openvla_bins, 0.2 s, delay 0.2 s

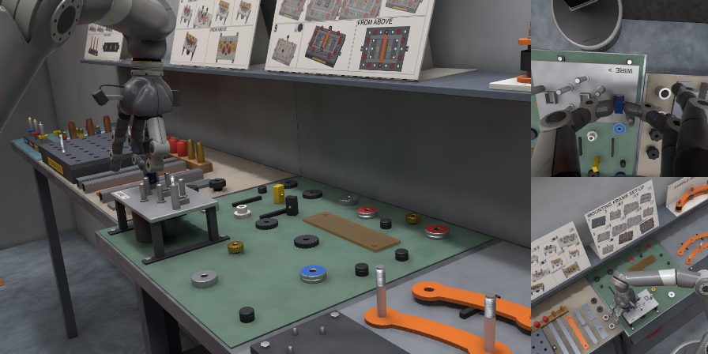R -228 -14 1124, -4 98 18, -53 -17 83, 13, tips 0 -20 159, 30 94 176, 0 16 160, -30 96 176. Base. Camera 388, -9 -96 -27

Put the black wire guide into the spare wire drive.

128 123 126 128 130 129 23 128 129 128 128 134 125 128 128 128 128 133 124 128 128 128
